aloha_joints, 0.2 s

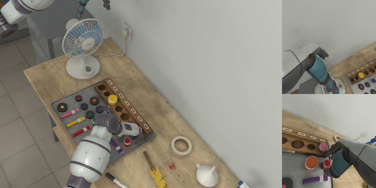R joints 48 40 -42 94 23 -81 58, 766 -309 76, -1 0 -100, 91 -41 -1, 43, tips 21 26 154, 34 90 155, 9 90 154. L joints 91 15 -35 79 37 -110 32, 816 92 581, 0 0 -100, -100 0 0, 119, tips 21 14 152, 30 -130 154, 6 -130 154. Torso joints 562. Base. Camera 283 -814 1371, 44 43 -79, 79 -60 12
[1.586, 0.267, -0.611, 1.376, 0.642, -1.916, 0.552, 1.00, 0.021, 0.014, 0.152, 0.030, -0.130, 0.154, 0.006, -0.130, 0.154, 0.845, 0.703, -0.733, 1.633, 0.409, -1.407, 1.006, 0.37, 0.021, 0.026, 0.154, 0.034, 0.090, 0.155, 0.009, 0.090, 0.154, 0.562, 0.000, 0.000, 0.000]

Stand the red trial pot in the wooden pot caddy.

[1.586, 0.267, -0.611, 1.378, 0.642, -1.918, 0.553, 1.00, 0.021, 0.013, 0.152, 0.030, -0.130, 0.154, 0.006, -0.130, 0.154, 0.831, 0.700, -0.735, 1.624, 0.396, -1.387, 1.011, 0.32, 0.021, 0.028, 0.154, 0.033, 0.087, 0.154, 0.009, 0.089, 0.154, 0.561, 0.000, 0.000, 0.000]
